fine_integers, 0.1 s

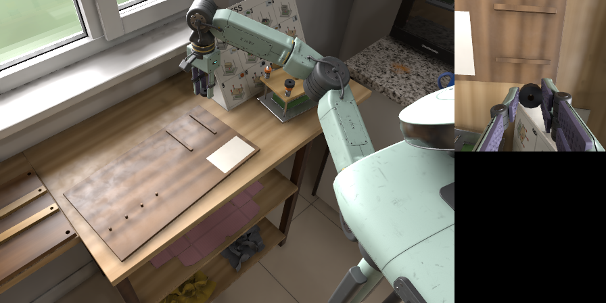R 788 180 125, 0 1 -100, 91 41 0, 29. Base. Camera -40 484 864, 59 -27 -76, -41 -91 1
78795,17951,12467,-17073,-26341,-101,2919,0,0,0

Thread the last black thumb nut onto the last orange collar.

78758,13250,14267,-13984,-28109,39,2176,-3,19,1
